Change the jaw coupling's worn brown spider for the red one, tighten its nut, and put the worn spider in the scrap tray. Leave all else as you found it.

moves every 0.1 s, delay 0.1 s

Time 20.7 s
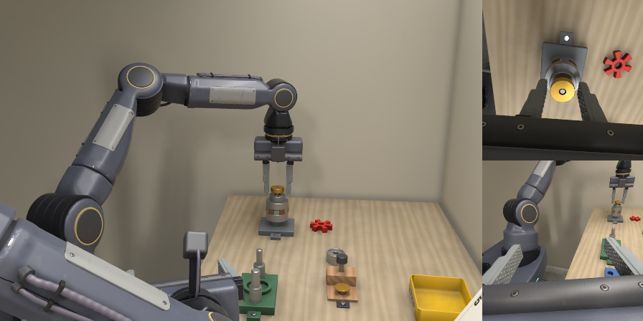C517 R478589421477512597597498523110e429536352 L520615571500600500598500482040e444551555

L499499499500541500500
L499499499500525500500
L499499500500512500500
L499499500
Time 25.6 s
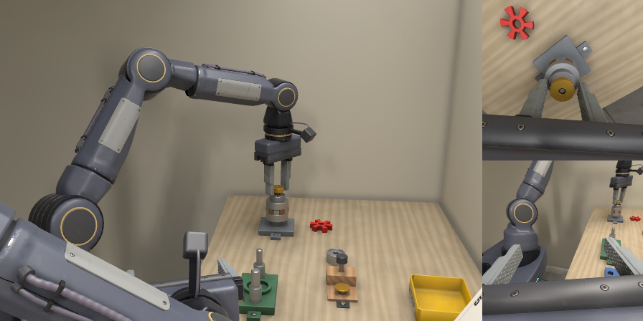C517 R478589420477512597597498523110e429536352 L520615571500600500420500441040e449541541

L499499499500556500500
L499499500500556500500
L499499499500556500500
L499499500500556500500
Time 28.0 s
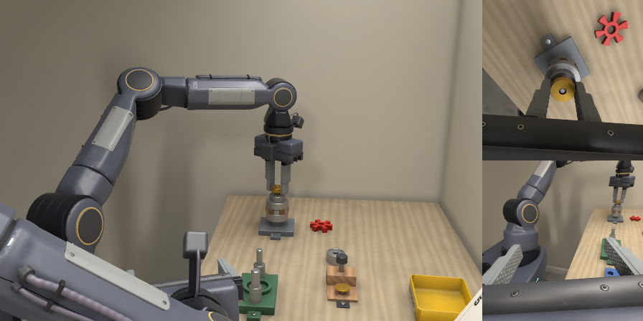C517 R478589421477512597597498523110e429536352 L520615571500600500575500434031e443553558

hold
hold
L498499499500488500500
L498499499500475500500
L499499499500460500500
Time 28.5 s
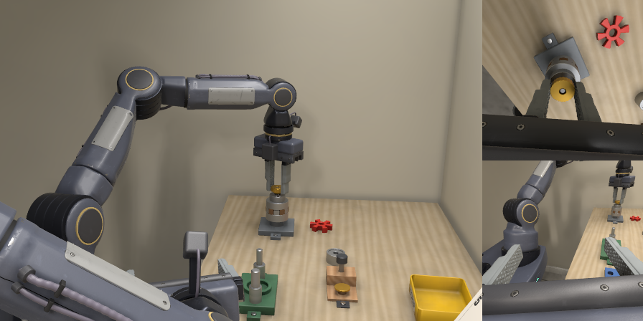C517 R478589421477512597597498523110e429536352 L520615571500600500583500444031e443553557

L499499499500450500500
L499499499500446500500e503495494
L499499499500444500500
L499499499500443500500
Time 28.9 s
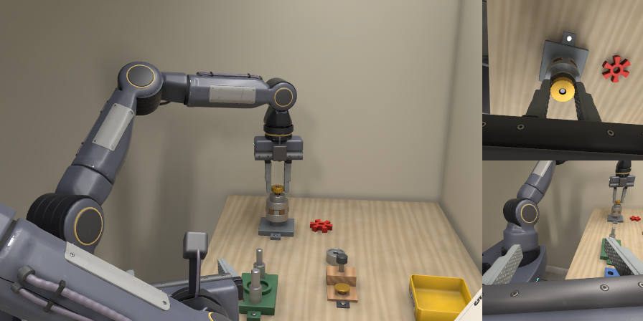C517 R478589421477512597597498523110e429536352 L520615571500600500599500513031e444550555

L499499499500444500500
L499499499500445500500e503496495
L499499499500444500500
L499499499500445500500
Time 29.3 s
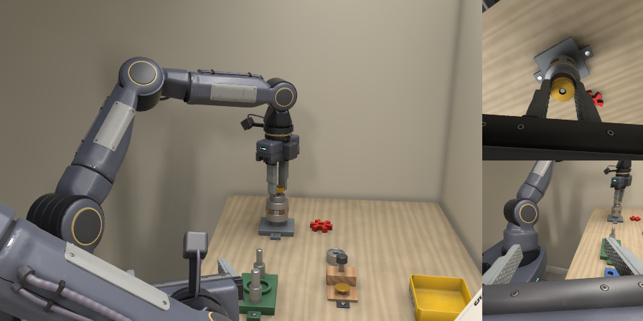C517 R478589421477512597597498523110e429536352 L520615571500600500556500583031e445547552

L499499499500445500500
L499499499500444500500
L499499499500444500500e502497496
L499499499500444500500
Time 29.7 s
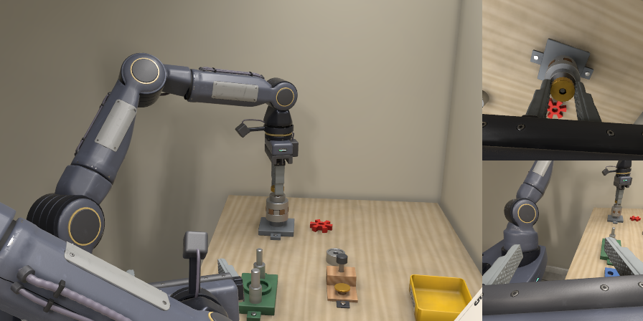C517 R478589421477512597597498523110e429536352 L520615571500600500477500597031e446545548

L499499499500445500500
L499499499500444500500
L499499499500445500500
L499499499500444500500
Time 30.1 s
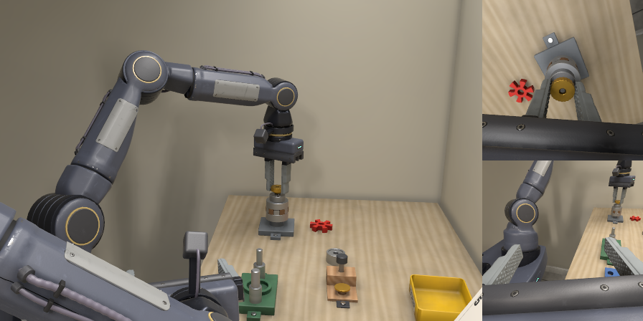C517 R478589421477512597597498523110e429536352 L520615571500600500413500549031e447543546

L499499500500444500500e502498496
L499499500500444500500
L499499500500443500500
L499499499500445500500
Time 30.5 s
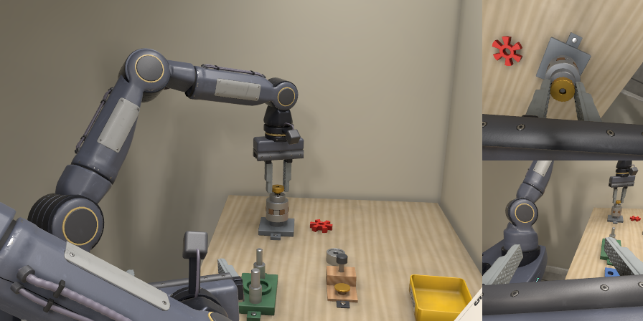C517 R478589420477512597597498523110e429536352 L521615571500600500405500468031e448541543

L499499499500445500500
L499499499500444500500e502498496
L499499499500447500510
L498499500500460500500
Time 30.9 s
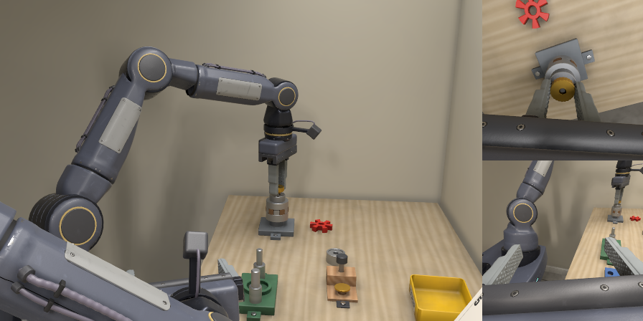C517 R478589421477512597597498523110e429536352 L521615571500600500459500409031e450540541

L498499500500475500500
L498499499500487500500
hold
L499499500
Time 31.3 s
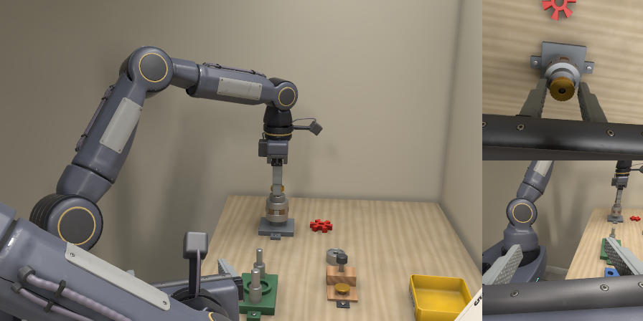C517 R478589421477512597597498523110e429536352 L520615571500600500492500400041e450539539

hold
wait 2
L499499499500512500500
L499499499500525500500
L499499500500539500500
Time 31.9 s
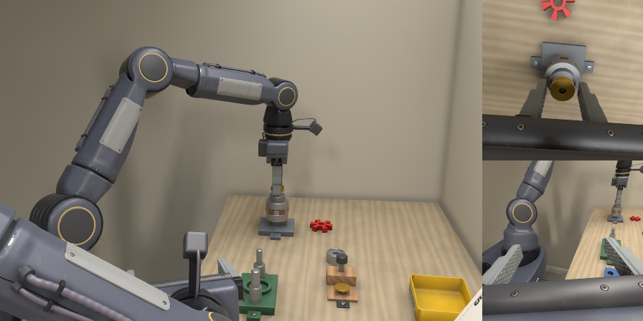C517 R478589421477512597597498523110e429536352 L520615571500600500484500401041e450539540

L499499500500550500500e497504507
L499499500500554499500
L499499500500556500500
L499499499500555500500
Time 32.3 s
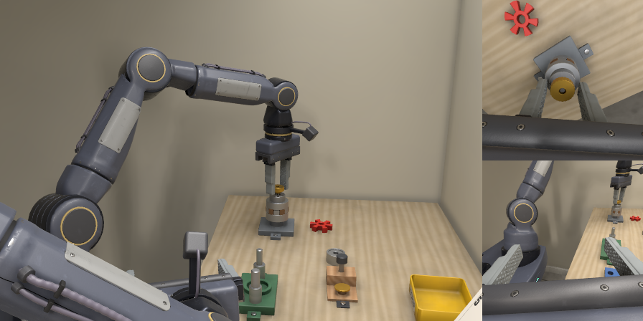C517 R478589421477512597597498523110e429536352 L520615571500600500425500433041e449541542

L499499499500555500500
L499499499500556500500e497505508
L499499500500557500500
L499499500500555500500
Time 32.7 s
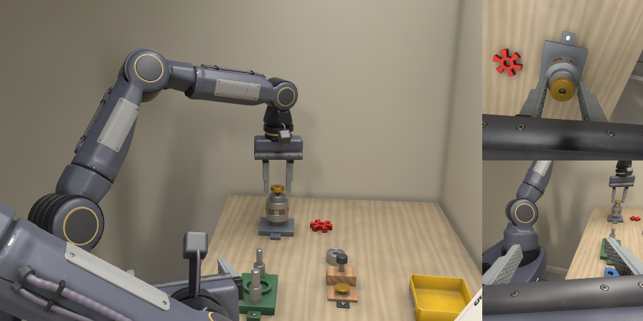C517 R478589420477512597597498523110e429536352 L520615571500600500400500510041e448542544

L499499499500555500500
L499499499500556500500
L499499499500556500500e497507508
L498499500500555500500
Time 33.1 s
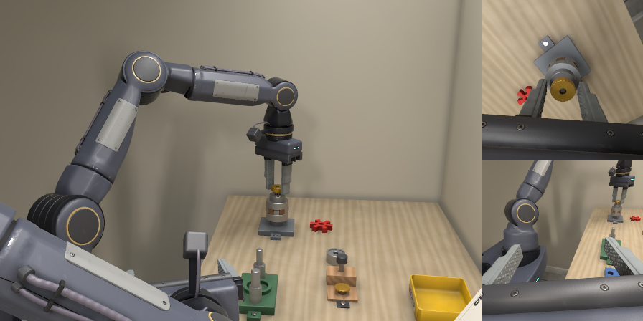C517 R478589421477512597597498523110e429536352 L521615571500600500441500580041e447543547

L498499500500556500500
L499499499500556500500
L499500499500556500500
L499499500500555500500e498507509
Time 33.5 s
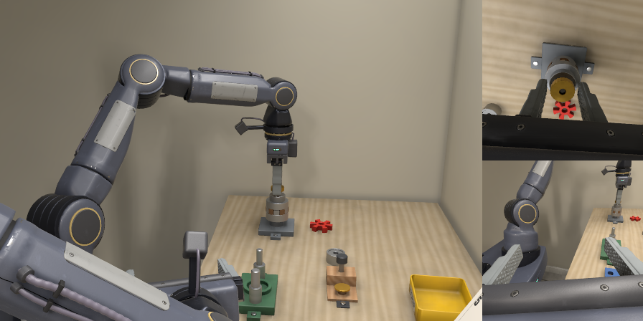C517 R478589421477512597597498523110e428536352 L520615571500600500519500598041e445546550

L499499500500555500500
L499499500500556500500
L499499499500556500500
L499499499500557500500e498508508
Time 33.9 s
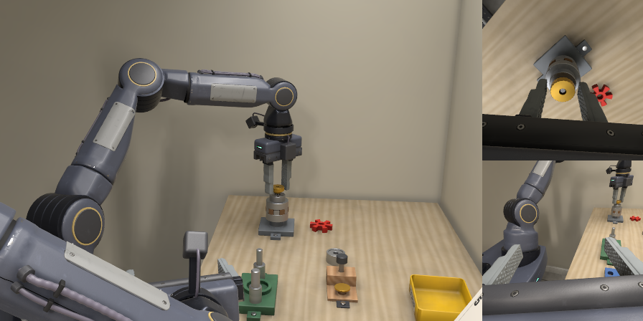C517 R478589421477512597597498523110e429536352 L520615571500600500585501553041e445548553

L499499499500556500500
L499499500500556500500
L499499499500553499460
L499499499500541499500e498507507
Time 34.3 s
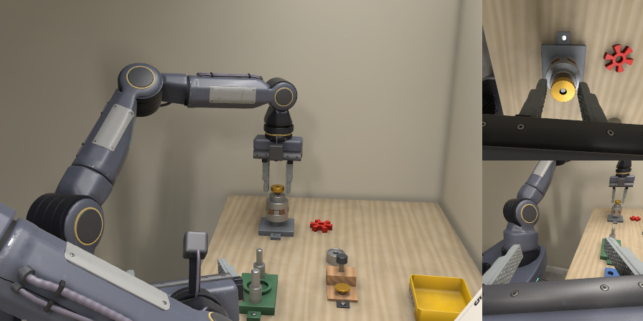C517 R478589421477512597597498523110e429536352 L520615571499600500596501472041e444551556

L499499500500526500500
L499499500500512500500
hold
hold
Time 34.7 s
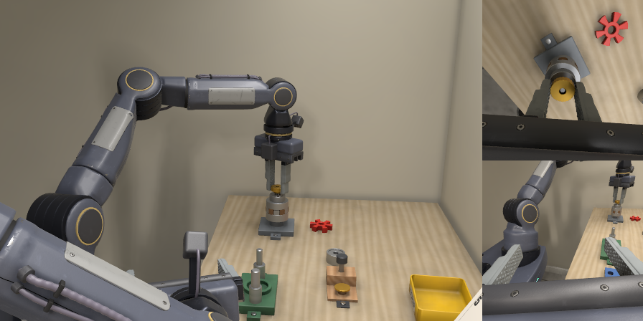C517 R478589421477512597597498523110e429536352 L520615571500600500576500435031e443553558

hold
hold
L499499500500477500500
L499499500500454500500
L499498500500446500500
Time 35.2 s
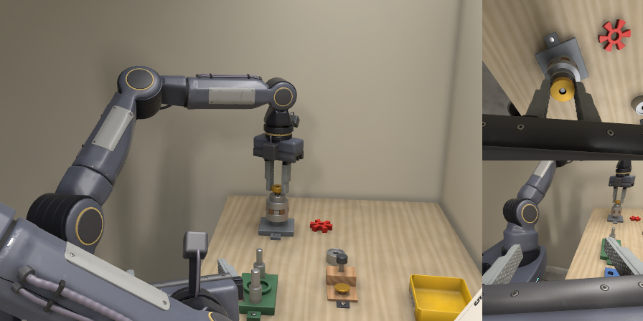C517 R478589421477512597597498523110e429536352 L520615571500600500589500454031e443553557

L499498500500446500500e502494494
L499498500501446500500
L499498500501445500500
L499498500500445500500
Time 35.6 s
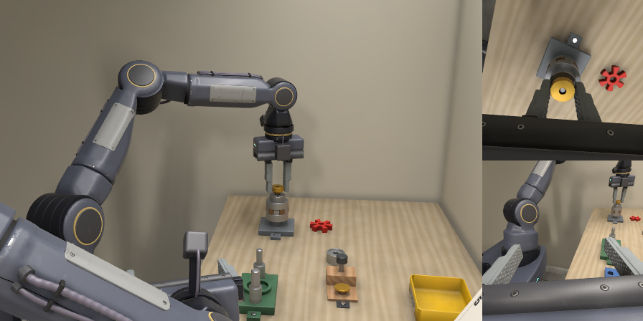C517 R478589421477512597597498523110e429536352 L520615571500600500594500533031e444549554

L498498500500445500500e502496495
L498498500501445500500
L498498499500445500500
L498498499500446500500
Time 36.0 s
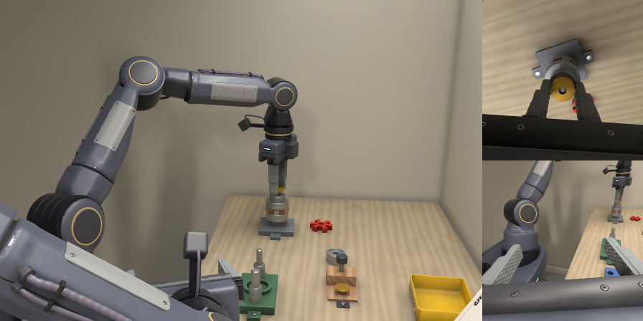C517 R478589421477512597597498523110e429536352 L521615571500600500541500591031e445547551

L498497499500444500500
L498497499500444500500e503497495
L498497499500445500500
L498497499500446500500
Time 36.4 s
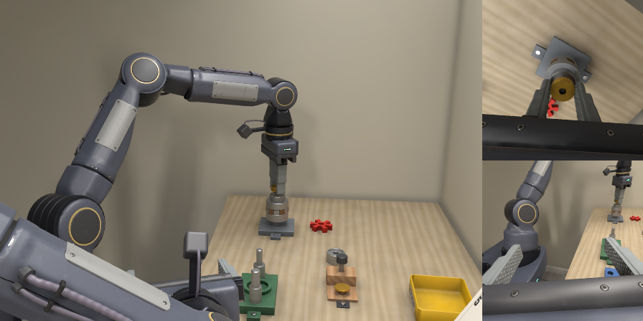C517 R478589421477512597597498523110e428536352 L521615571500600500460500592031e446544548

L498497499500446500500
L498497499500445500500
L498497499500446500500e503498496
L499497499500444500500
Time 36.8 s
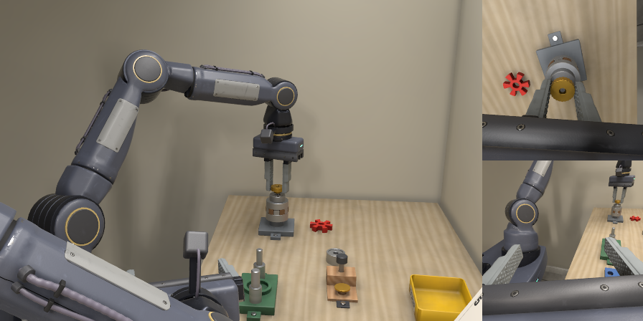C517 R478589421477512597597498523110e428536352 L521615571500600500406500534031e447542545

L499497499500444500500
L499496499500446500500
L499496499500445500500
L499496499500444500500
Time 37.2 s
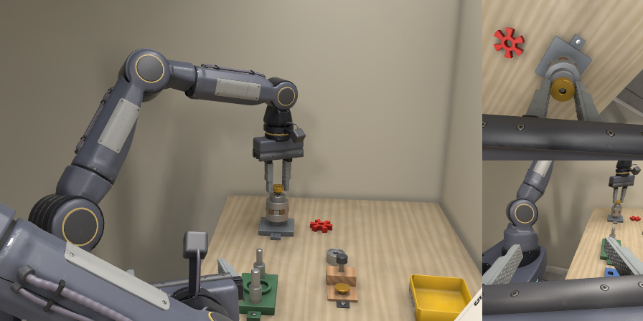C517 R478589421477512597597498523110e428536352 L520615571500600500411500454031e448541543

L499496499500445500500e502498497
L499496499500445500500
L498500500500450500500
L499500499500468500500
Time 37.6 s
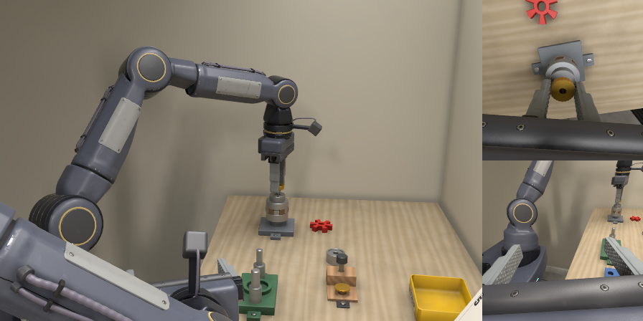C517 R478589421477512597597498523110e429536352 L520614571500600500473500404031e450540540

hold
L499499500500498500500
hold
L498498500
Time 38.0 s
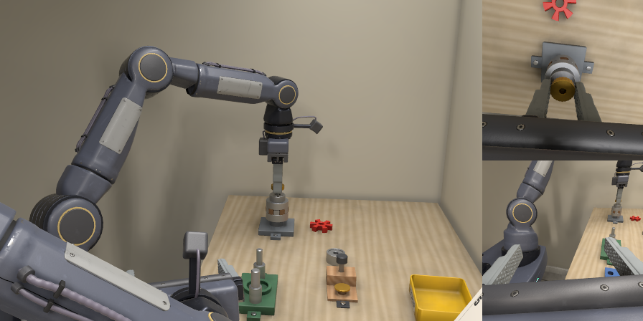C517 R478589421477512597597498523110e429536352 L521614571500600500492500400031e450540539

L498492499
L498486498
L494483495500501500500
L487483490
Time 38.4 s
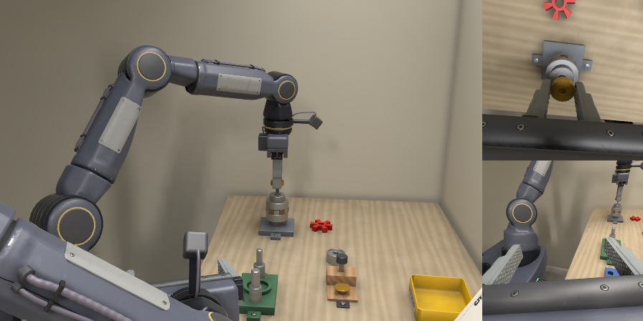C517 R478589421477512597597498523110e429536352 L520610570500600500492500400031e450539539

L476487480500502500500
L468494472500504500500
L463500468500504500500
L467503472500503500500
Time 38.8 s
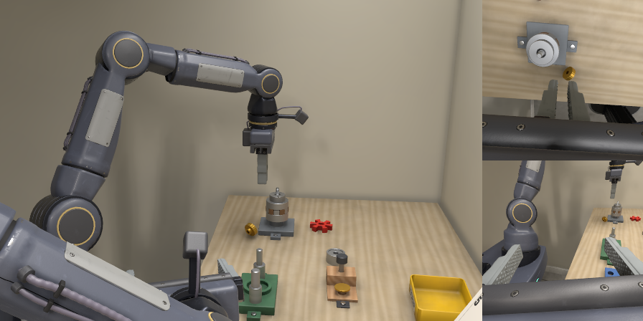C517 R478589420477512597597498523110e429536352 L509606561500600500487500401006e440532534

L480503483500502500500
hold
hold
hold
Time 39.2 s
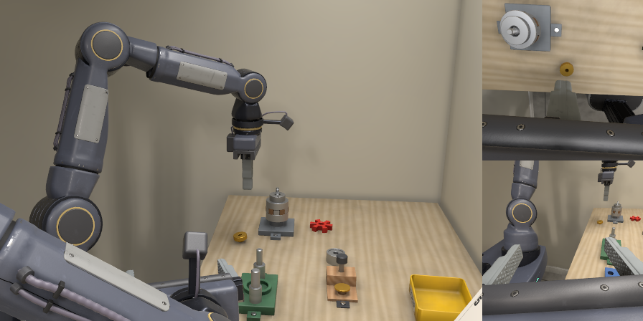C517 R478589420477512597597498523110e429536352 L503608555500600500485500401000e432527529

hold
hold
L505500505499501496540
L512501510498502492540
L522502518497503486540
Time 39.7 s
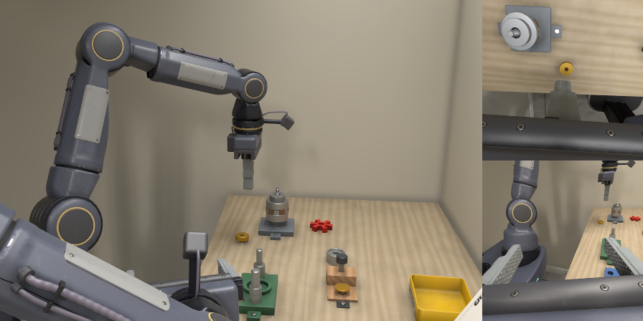C517 R478589420477512597597498523110e429536352 L504608556502600500484500401000e432527529

L529502524497504480540
L530501526497504480540
L526500523497503482540
L519500517497502486537
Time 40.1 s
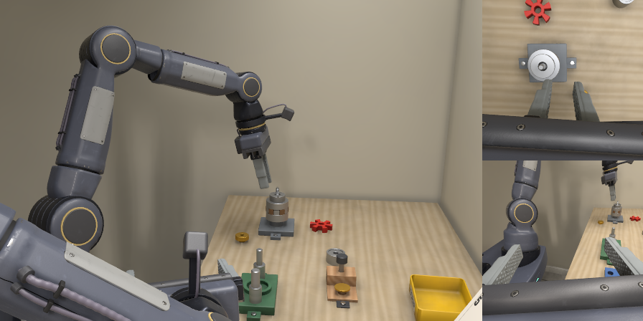C517 R478589420477512597597498523110e429536352 L515609565526596494479500402035e434529532

L512499510498501491500
L506499505499501495500
L501499501
hold
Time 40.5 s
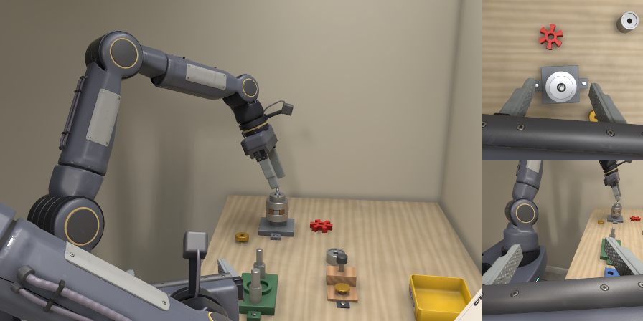C517 R478589421477512597597498523110e429536352 L521609571540591490477500403072e436531535

hold
L499506499
L499514499
L499520500
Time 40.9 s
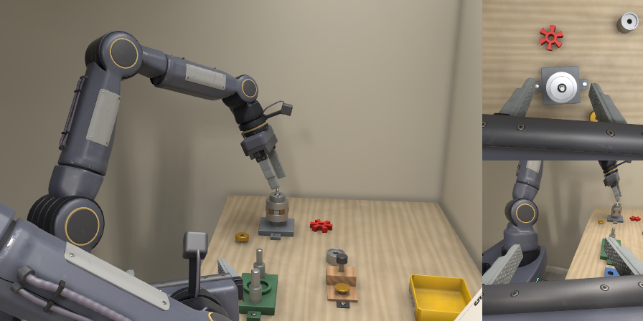C517 R478589420477512597597498523110e429536352 L521610571540591490477500403072e436532536

L499522500
L499518499
L498515499
L499511500
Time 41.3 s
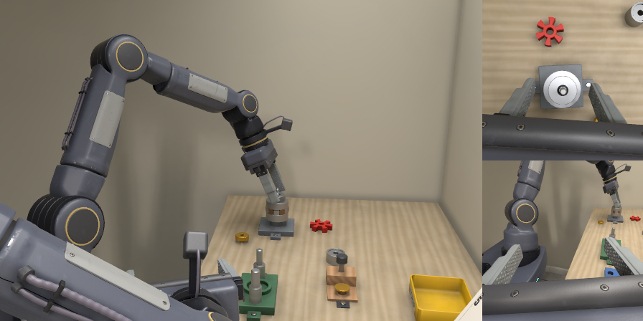C517 R478589421477512597597498523110e429536352 L522619571540591490477500403072e438533538

L499508500
L499504499
hold
hold
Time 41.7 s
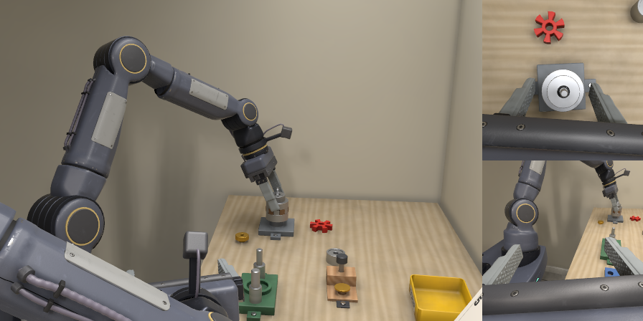C517 R478589421477512597597498523110e429536352 L521623571540591490477500403072e439534539

L499499500500500500460
L499499500500500500460
L499499500500500500460
hold
L499499499500500500460
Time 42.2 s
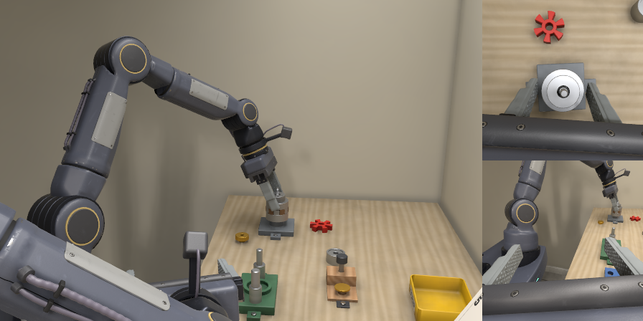C517 R478589421477512597597498523110e429536352 L521623571540591490477500403057e439534539

L499499499500500500460
L499499499500500500490
L499499499500500500490
L499499499500500500490
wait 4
L499493499
L499485499
L499476500
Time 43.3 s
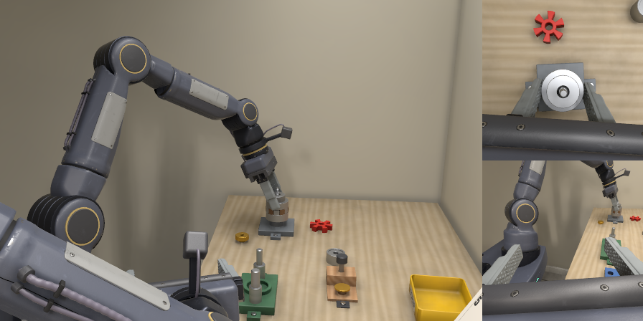C517 R478589421477512597597498523110e429536352 L521623571540591490477499403053e439534538

L499471500
L499467499
L499466495
L500473480
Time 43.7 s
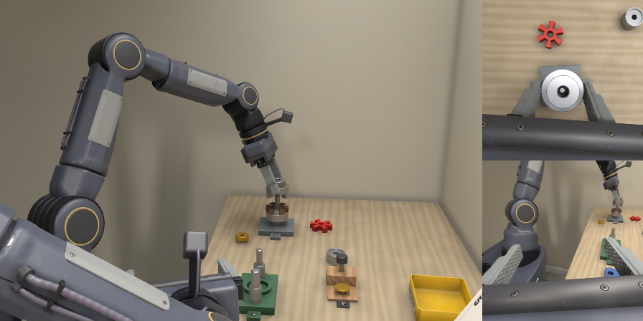C517 R478589421477512597597498523110e429536352 L521612570540591490477499403053e436532536

L502483463
L503492450
L502500447
L502511449
